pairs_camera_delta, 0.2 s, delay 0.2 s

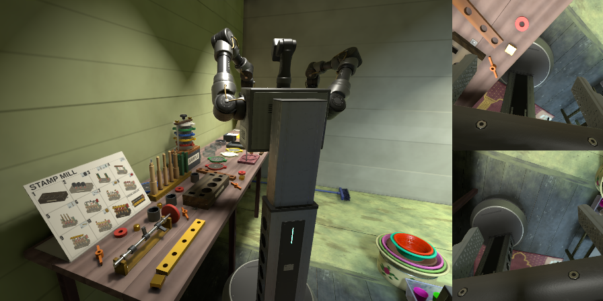R 583 -272 1525, -1 96 29, 99 -4 15, 110. L 128 -220 1402, -1 96 29, 99 -4 15, 110. Base. Camera 591, 1 -96 -29

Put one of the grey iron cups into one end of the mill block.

R: position x=-2 y=+1 z=+1 rotation rx=+0.0 ry=+0.0 rz=-0.1 | L: position x=-1 y=+0 z=+0 | base forward=-1 left=+0 turn_left=+12.6
